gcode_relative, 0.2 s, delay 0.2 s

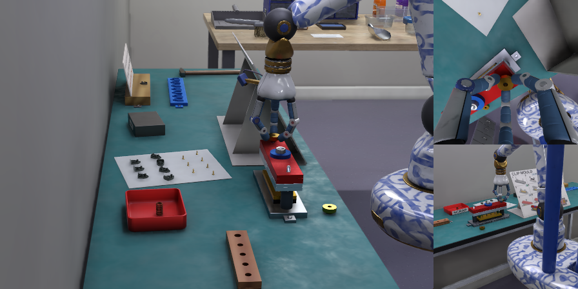R 459 -63 113, 1 0 -100, -98 -22 -1, 23, tips 0 -20 145, 17 10 145, -17 10 145. Base. Camera 948 1368 623, -23 -91 -34, -97 23 2

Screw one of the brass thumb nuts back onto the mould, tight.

G91 G1 X0.0 Y0.0 Z0.0 A0.0 B0.0 C12.1 S26.6
M100 (thumb) 0.0 -3.5 0.7
M100 (index) 2.1 1.3 0.6
M100 (middle) -2.3 1.7 0.7
